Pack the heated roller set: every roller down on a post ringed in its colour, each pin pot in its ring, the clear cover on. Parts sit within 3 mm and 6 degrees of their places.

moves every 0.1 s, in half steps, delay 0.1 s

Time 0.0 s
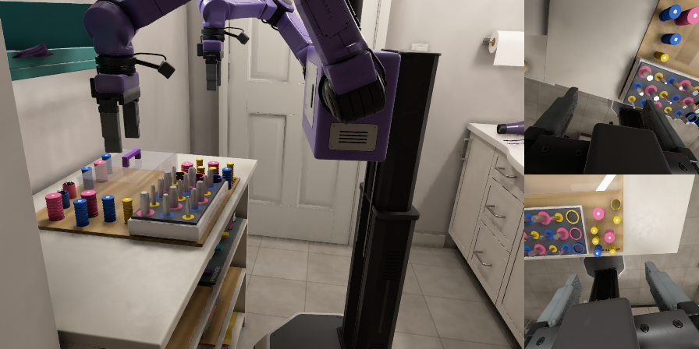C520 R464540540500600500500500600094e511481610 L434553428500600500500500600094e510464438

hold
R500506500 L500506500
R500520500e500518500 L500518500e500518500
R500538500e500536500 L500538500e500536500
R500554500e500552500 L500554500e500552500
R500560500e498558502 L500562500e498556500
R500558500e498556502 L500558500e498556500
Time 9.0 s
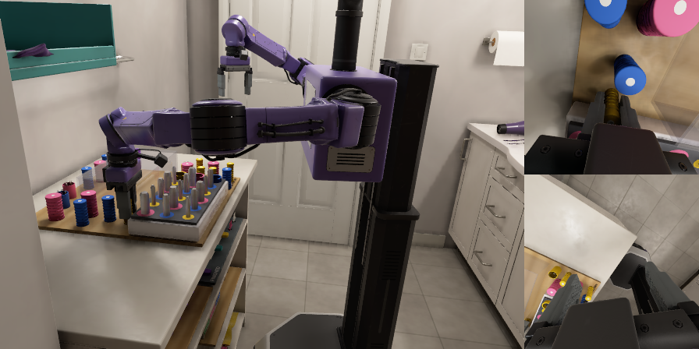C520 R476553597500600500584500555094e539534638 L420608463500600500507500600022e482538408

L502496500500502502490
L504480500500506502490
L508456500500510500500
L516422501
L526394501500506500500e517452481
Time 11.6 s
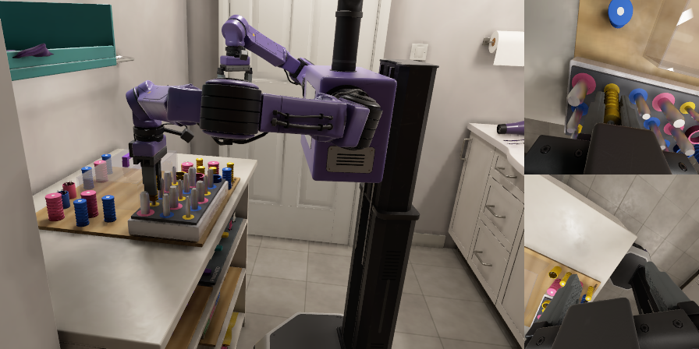C520 R476553597500600500584500555094e539535638 L435594466500600500508500600022e487529401

hold
L500506500500498500510
L500502500500498500506
L498500500
L482498499
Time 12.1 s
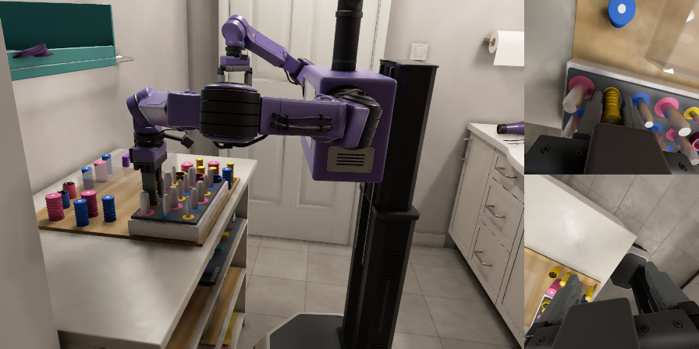C520 R476553597500600500584500555094e539535638 L435597466500600500507500600028e487530401

L460496498500500500510
L432494497
L410494498e468508551
L396492497e463512562
L392492499e463516570
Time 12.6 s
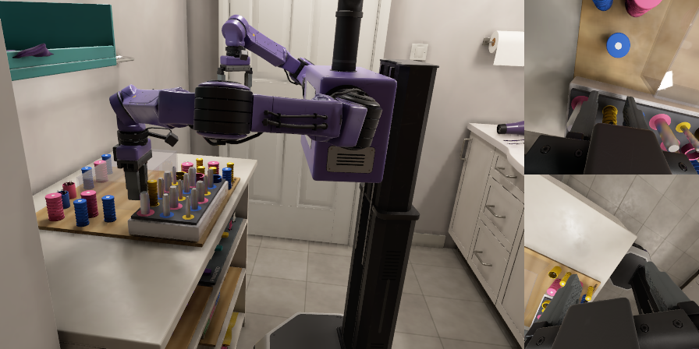C520 R476553597500600500584500555094e539535638 L424596466501600500507500600038e484530406

L406492498e467516567
L426494499
L456496498
L478498499
hold
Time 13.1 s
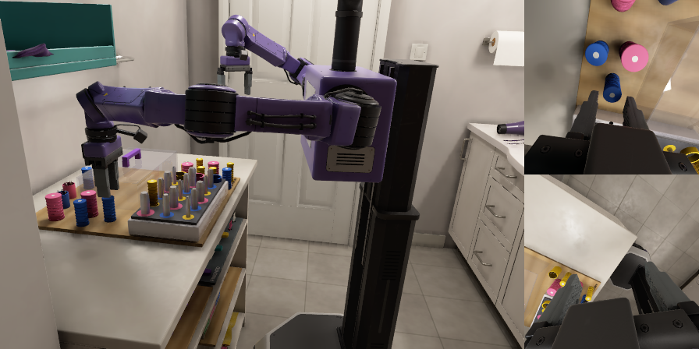C520 R476553597500600500584500555094e539535638 L408595465501600500507500600038e478533418

L498498500500498502500
hold
hold
hold
L500504500
L498508500
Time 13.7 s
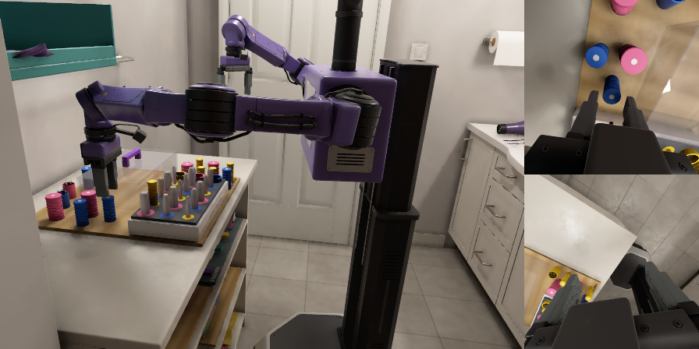C520 R476553597500600500584500555094e539535638 L408595465500600500506500600038e477533419

L498522500
L498534500
L500546500
L500552500
L502552500e498526502
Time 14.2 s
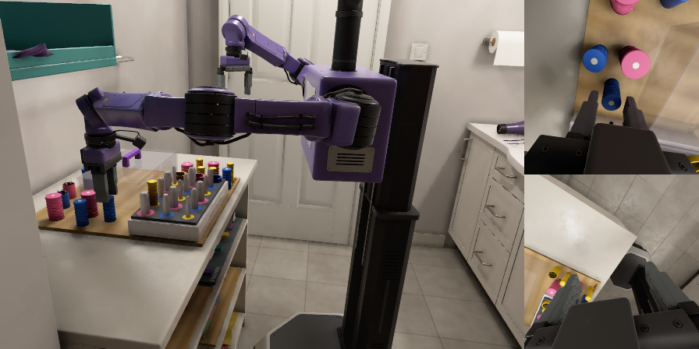C520 R476553597500600500584500555094e539535638 L407598466500600500506500600038e477535420

L500546500e500526500
L500532500e500522500
L500520500
hold
hold
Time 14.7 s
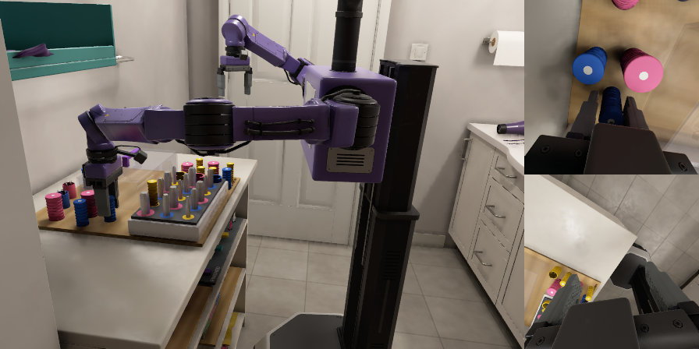C520 R476553597500600500584500555094e539535638 L407608466500600500506500600038e477540420

hold
L500500500500500500485
hold
hold
L500500500500500500491
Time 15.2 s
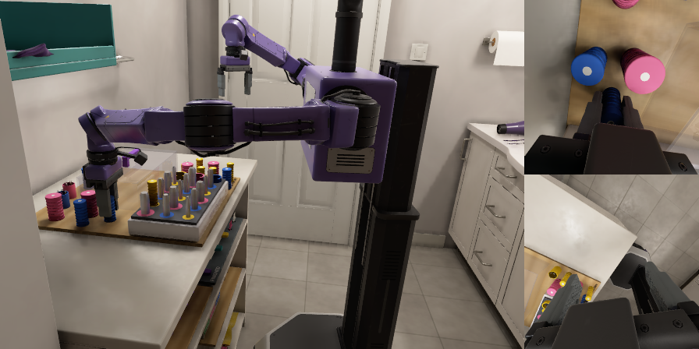C520 R476553597500600500584500555094e539535638 L407608466500600500506500600028e477540420

L502496500500500500490
L504480500500496500490
L512460499500492500500
L534442496500486500500
L560432493500484500500
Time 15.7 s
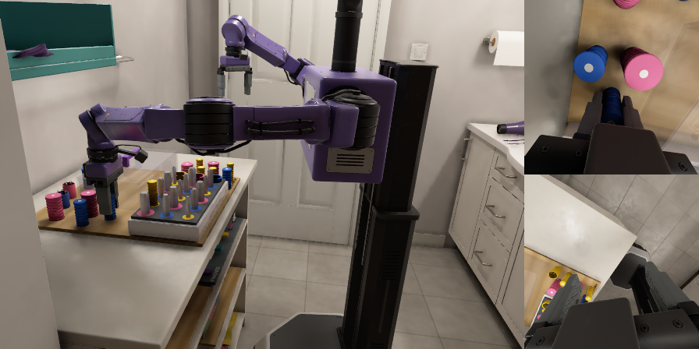C520 R476553597500600500584500555094e539535638 L408606466500600500505500600028e477538419

L585424490500482500500e537450428
L595418482500484498500e546450424
L589410474500488498500e549450428
L578408468e549454438
L568416461500500498500
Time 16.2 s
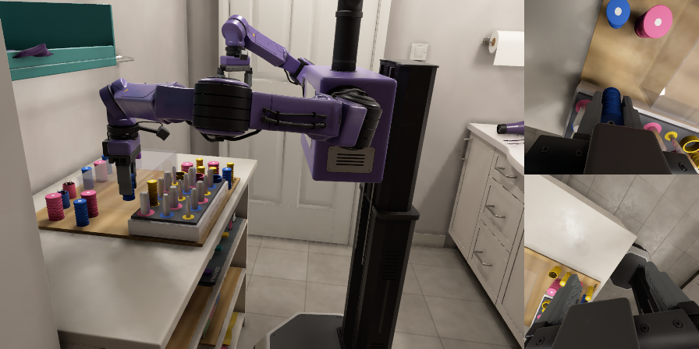C520 R476553597500600500584500555094e539535638 L423590463499600500494500600028e484528405

L570432461500504498500
L587460476500510498500
L610484495500514498500e550488450
L629506518498516498500e546498454
L633516528500516498500e540504462
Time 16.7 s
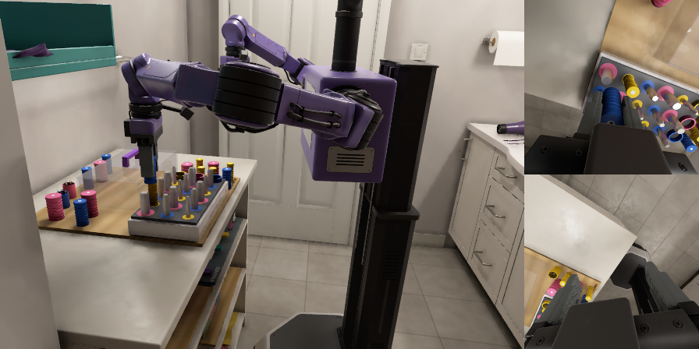C520 R476553597500600500584500555094e539535638 L437578457499600500496500600028e495522394

L613520529500514498500e527506475
L583518524500512498500e517506483
L547512516500510498500
L522506509
hold
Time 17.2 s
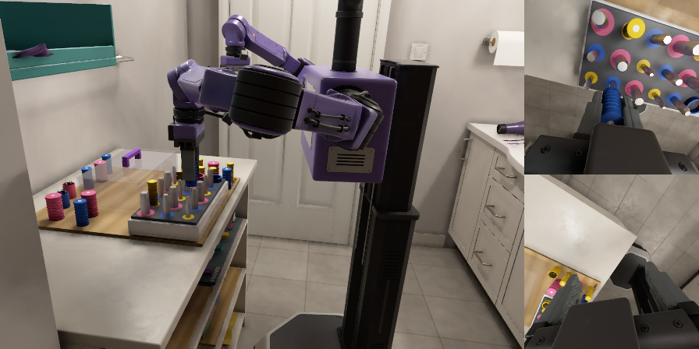C520 R476553597500600500584500555094e539535638 L460581462500600500506500600028e501523388

L502502500500500500500
hold
hold
L500504500
L500510502
L500522502
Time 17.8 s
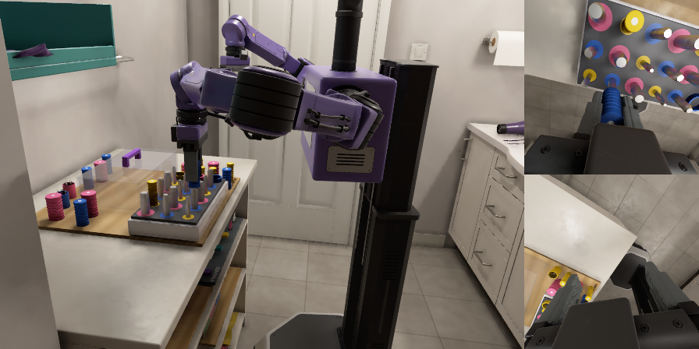C520 R476553597500600500584500555094e539535638 L461582462500600500507500600028e501523388

L500534502
L500546500
L500556500
L500556500
L500550500
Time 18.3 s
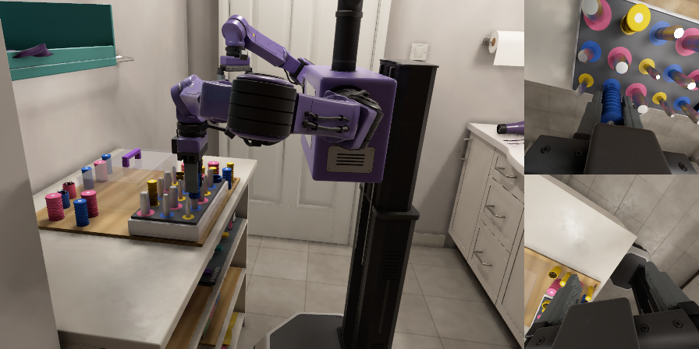C520 R476553597500600500584500555094e539535638 L461589462500600500507500600028e500525388

L500536500e496522498
L500524498
L500514500
L500508500500500500510
L500502500500500500506
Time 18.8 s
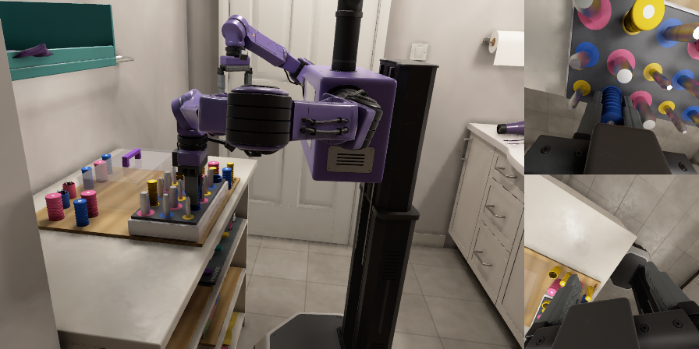C520 R476553597500600500584500555094e539535638 L461597462500600500507500600028e499529388

hold
hold
L500496500
L500480500
L500458500
L500428502
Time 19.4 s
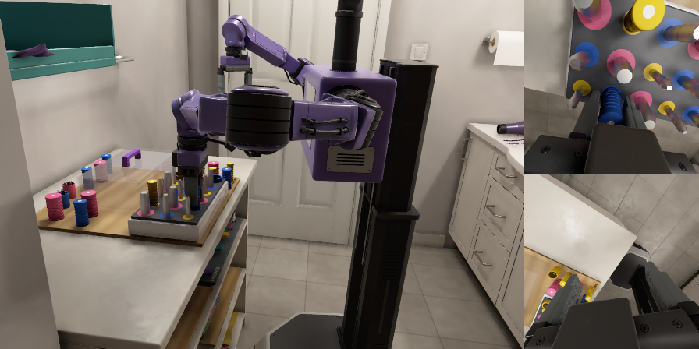C520 R476553597500600500584500555094e539535638 L461597462500600500507500600034e499529388

L502408506e508460504
L503412530e493458518
L503432558500498500500e472460539
L504466592e447464568
L504490618500496500497e434468587
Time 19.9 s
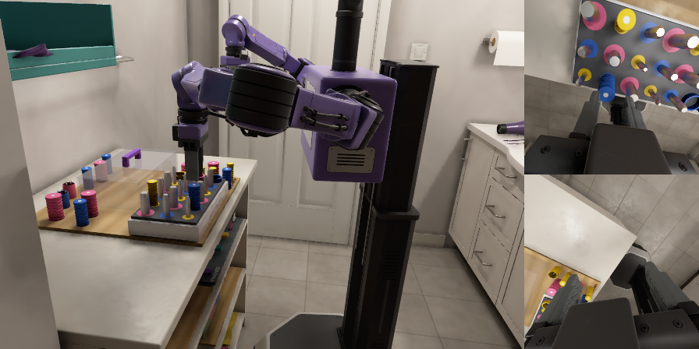C520 R476553597500600500584500555094e539535638 L461581466500600500507500600034e498521391

L506508634500496500500e427474607
L507516643502496500500e430480617
L507520645502496500500e436488623
L507520643502496500500e444496629
L507522643502496500500e454502630
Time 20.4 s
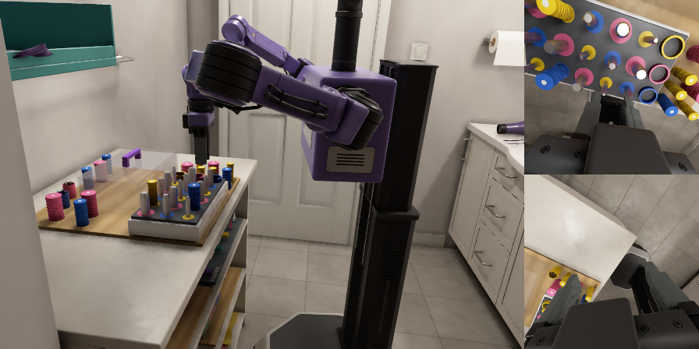C520 R476553597500600500584500555094e539535638 L463581492500600499504501600031e484516412

L505524640502496500500e464506628
L506538632502496502500e470520625
L505552616502496502500
L504560582502496502500
L502558548
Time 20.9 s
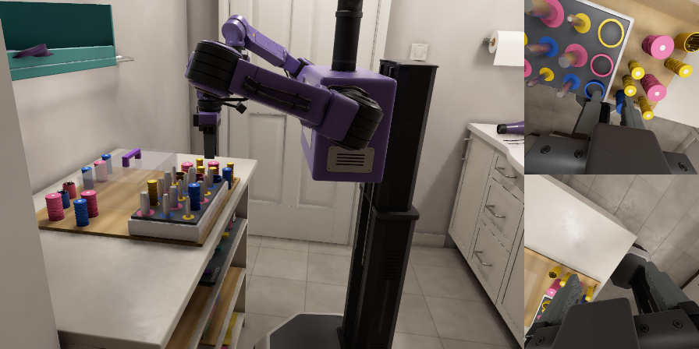C520 R476553597500600500584500555094e539535638 L464587520500600499501501600031e477517439

L501540520
hold
hold
L500502500
hold
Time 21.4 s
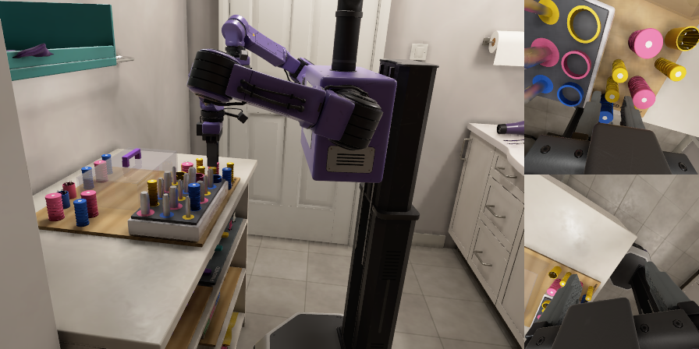C520 R476553597500600500584500555094e539535638 L465595526500600500500500600031e476521445

hold
L498506500
L498514500
L498526502e496518502
L498532502e494526502
L500534500
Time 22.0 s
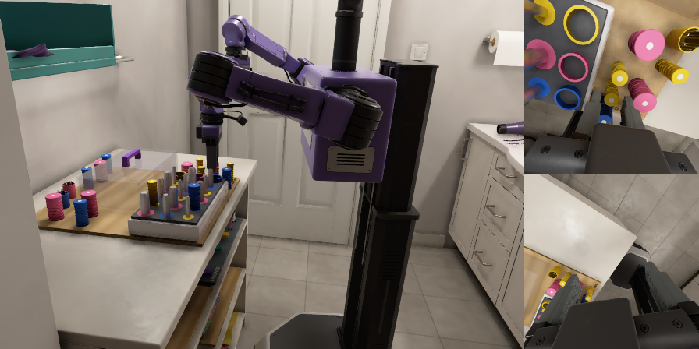C520 R476553597500600500584500555094e539535638 L464597526500600500500500600031e476522445

L500530500
L502522498
L500514500
hold
hold
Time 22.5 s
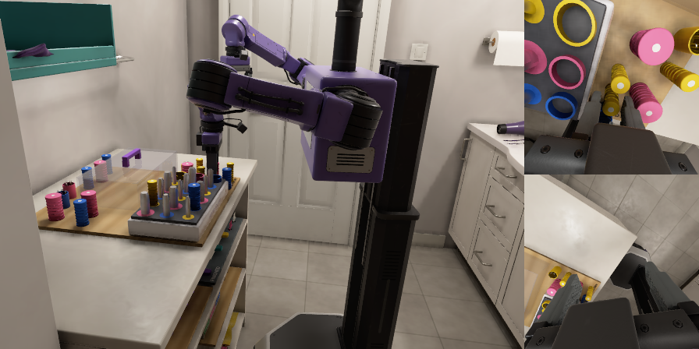C520 R476553597500600500584500555094e539535638 L464602526500600500500500600031e475526446

hold
L500500498500500500485
hold
hold
L500500500
L500496500500500500492
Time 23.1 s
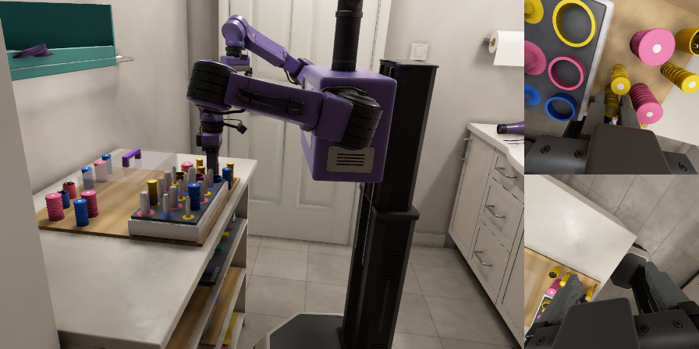C520 R476553597500600500584500555094e539535638 L464603526500600500500500600022e475526446

L500480498
L500458492
L499428478e509462470
L498406462e514450455
L497394438e519448431
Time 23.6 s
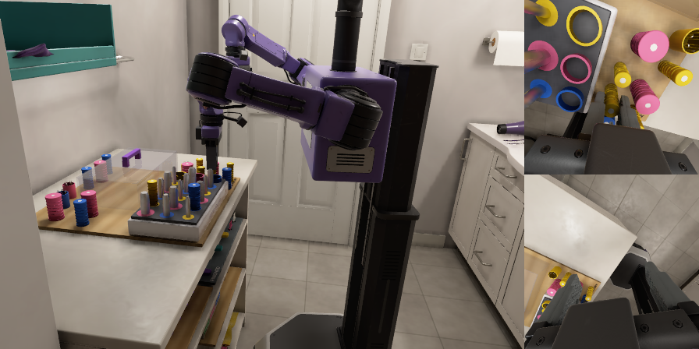C520 R476553597500600500584500555094e539535638 L464597525500600500500500600022e475522444

L496396414e526446411
L495412390e531458393
L494430374e538470382
L495450362e544486374
L493464355e552496374
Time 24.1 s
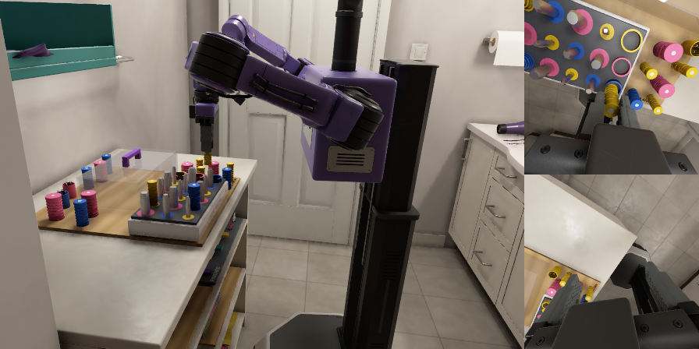C520 R476553597500600500584500555094e539535638 L463577505499600501500499600022e480513426

L493476352e560508375
L493484352e568516381
L493490352e573526385
L493494352e579530394
L493502354e581536404
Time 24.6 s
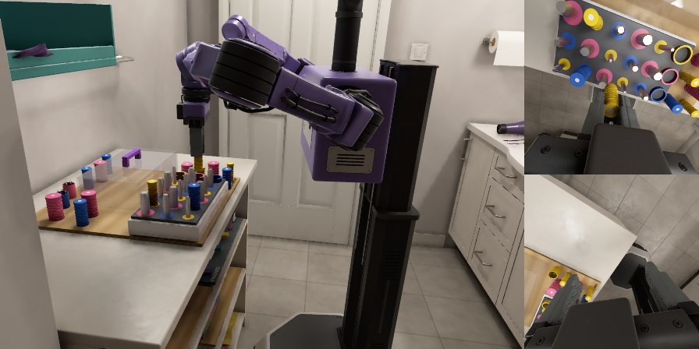C520 R476553597500600500584500555094e539535638 L461572475499600501500499600022e493515400

L494512364e578540416
L495520390e563540437
L496526422
L498522454
hold
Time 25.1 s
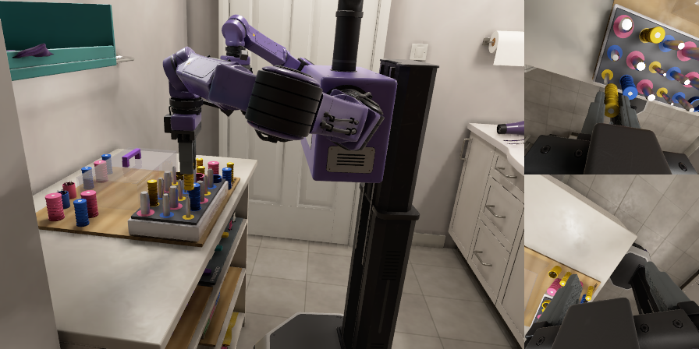C520 R476553597500600500584500555094e539535638 L460575452500600500500500600022e507522383

hold
hold
hold
L500504500
L498512502
L498524502
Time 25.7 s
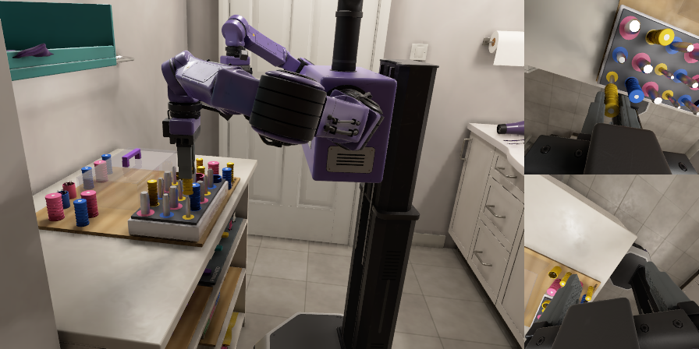C520 R476553597500600500584500555094e539535638 L459576450500600500500500600022e508524382

L500534502
L500546500
L500554498
L500556498
L500550500
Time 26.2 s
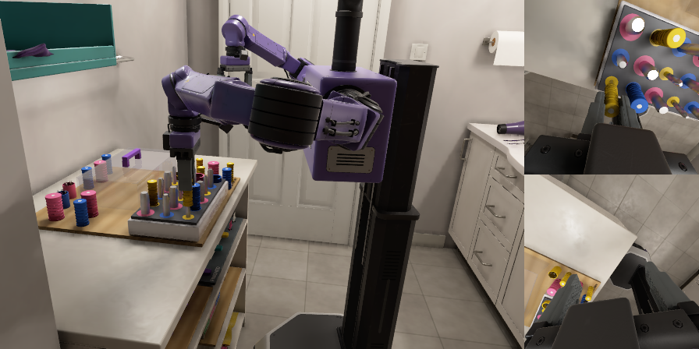C520 R476553597500600500584500555094e539535638 L459585450500600500500500600022e508526382

L500538500
L502526500
hold
L500506500500500500510
L500502500500500500506
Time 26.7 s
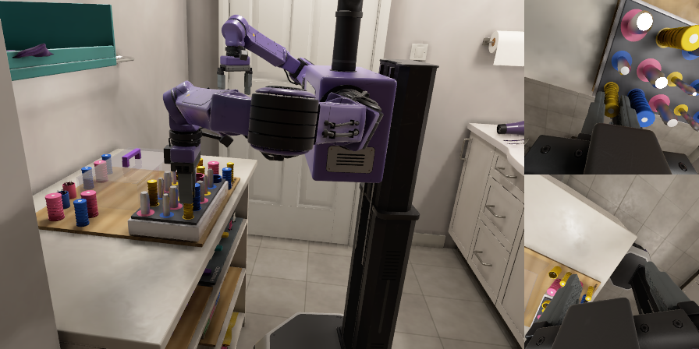C520 R476553597500600500584500555094e539535638 L459591450500600500500500600022e507528382

hold
hold
L500496500
L496480498500494500500e502500498
L494460498500490500500
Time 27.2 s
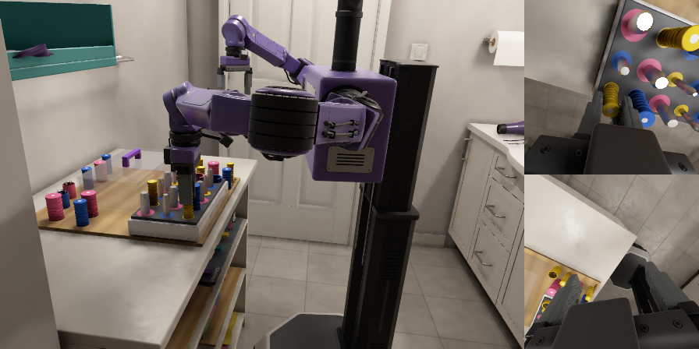C520 R476553597500600500584500555094e539535638 L459591450500600500500500600028e507529382

L502444506500494500500
L511438523500502500500
L521448559500510500500
L524466593500512500510e448464548
L524492623500510498500e427468567
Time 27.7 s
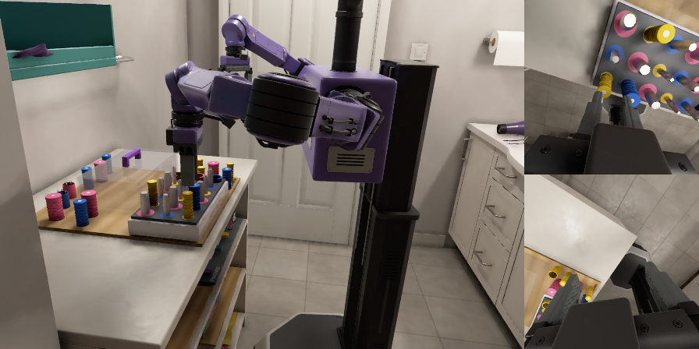C520 R476553597500600500584500555094e539535638 L461581455499600500500500600028e506525383

L526510637500510498500e416474584
L525520643500508500500e415476596
L527524643500508500500e419480608
L529522644502508500500e427484615
L531522646502508500500e432492621
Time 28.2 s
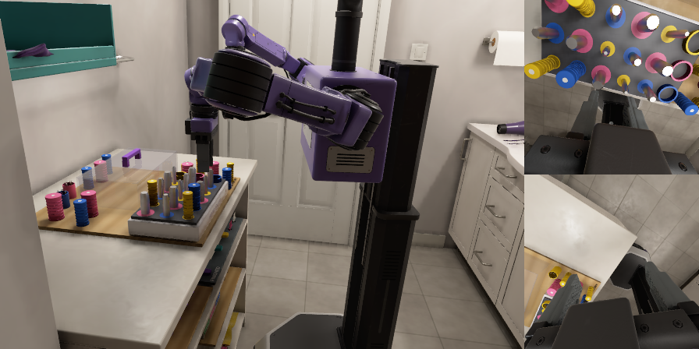C520 R476553597500600500584500555094e539535638 L466583483500600499506501600038e490518401

L529522646502508500500e442496625
L529528644502508500500e450506632
L529540640502508500500e458518632
L528548633e468524629
L523548609502506500500e479524605
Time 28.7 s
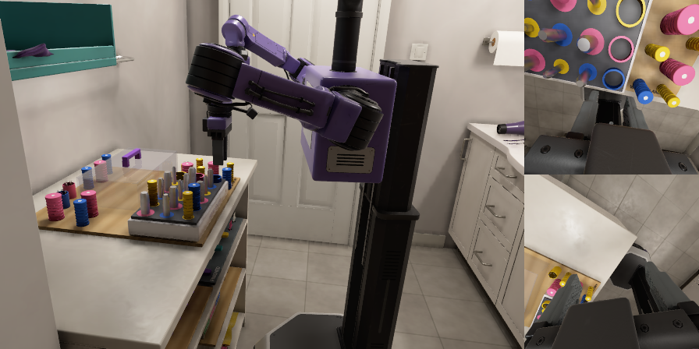C520 R476553597500600500584500555094e539535638 L472588512500600499512501599038e478518428

L516540579e488522580
L508524544e494516542
L503512520
hold
hold
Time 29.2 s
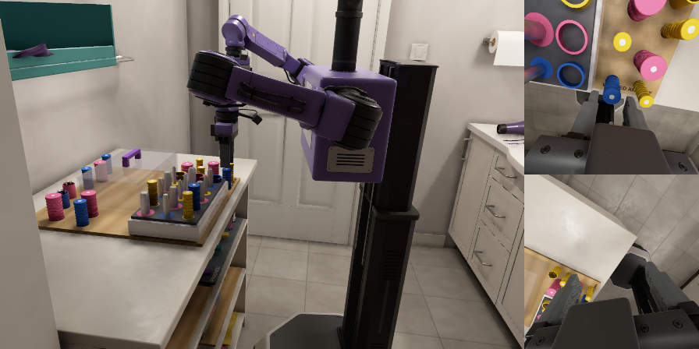C520 R476553597500600500584500555094e539535638 L475595525500600499514501599038e476521443

hold
hold
L500506498
L498514498
L498526498
L498534500
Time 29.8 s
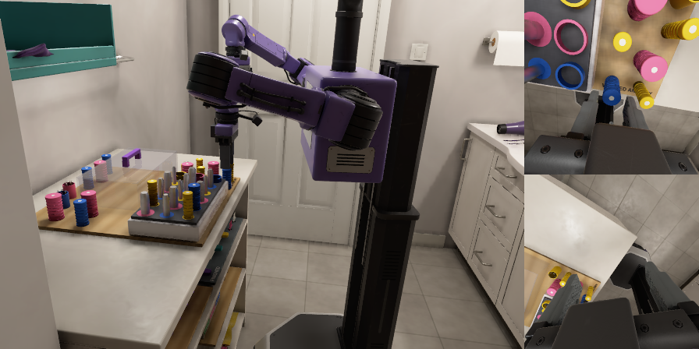C520 R476553597500600500584500555094e539535638 L475596525500600500514500599038e476522443

L500534500
L500530500e496520504
L500522500e496518500
L500514500
L500508500
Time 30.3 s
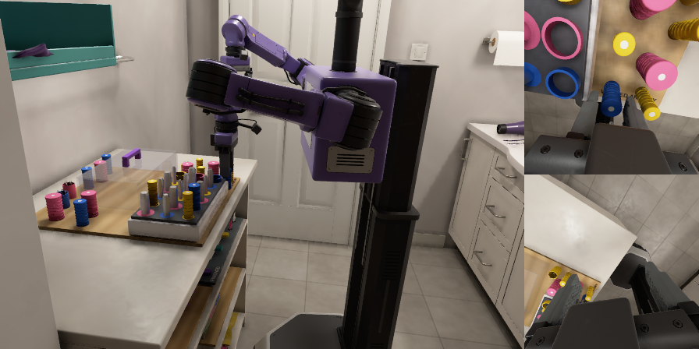C520 R476553597500600500584500555094e539535638 L475602525500600500514500599038e475525444

hold
hold
L500500500500500500485
hold
hold
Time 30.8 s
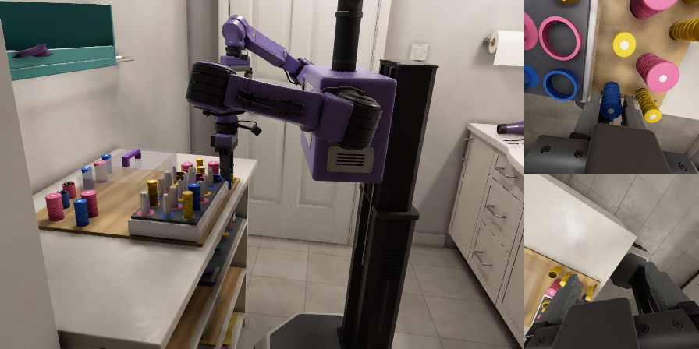C520 R476553597500600500584500555094e539535638 L475603525500600500514500599028e475526444

hold
L500496498
L500478496502500502492
L498456492
L495426482e509462472
L492402468500502500500e514452459
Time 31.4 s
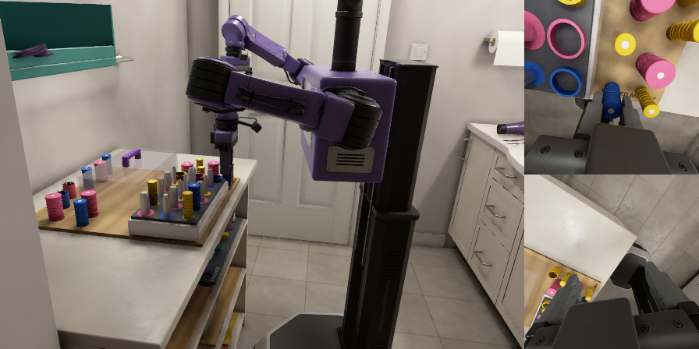C520 R476553597500600500584500555094e539535638 L475599524500600500514500599028e475524443

L485392445e519450439
L478394423e526450421
L469412398e531462401
L465434384e533480395
L467464394
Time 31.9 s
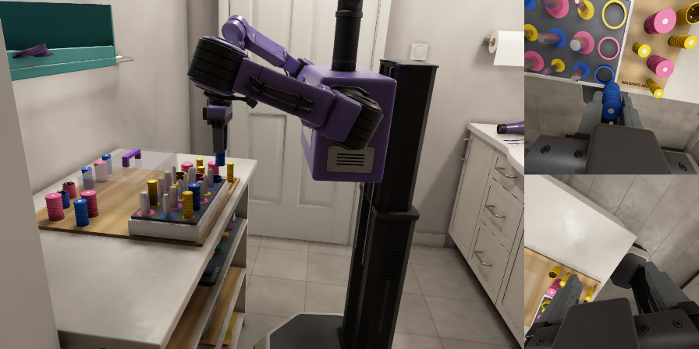C520 R476553597500600500584500555094e539535638 L470579511499600501515499599028e479515430

L476486417
L484500451
hold
hold
hold
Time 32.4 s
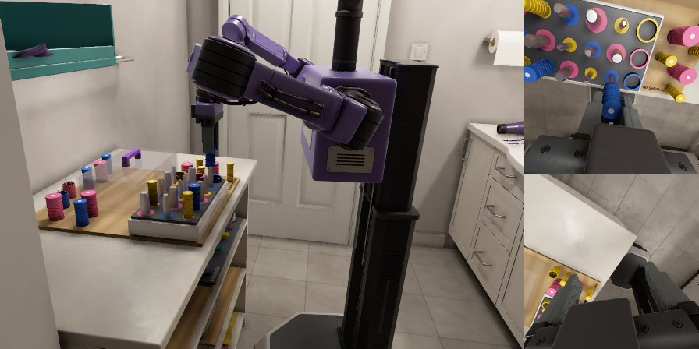C520 R476553597500600500584500555094e539535638 L466576498500600500515500599028e483514416

hold
hold
L502504500
L502512500
L502524500
L500534500
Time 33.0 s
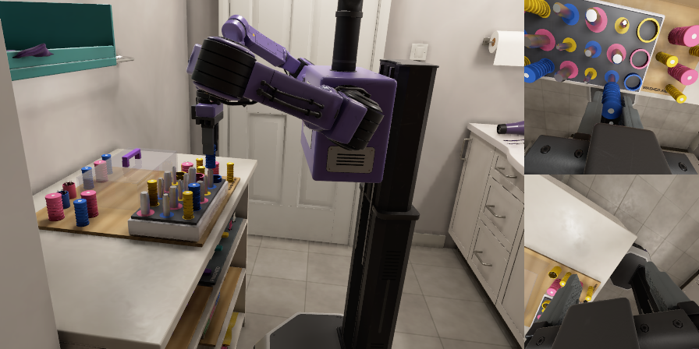C520 R476553597500600500584500555094e539535638 L466577498500600500515500599028e483515416

L500546500e490526502
L500554500e488534501
L500556500e488536501
L500550498e490530502
L500536500
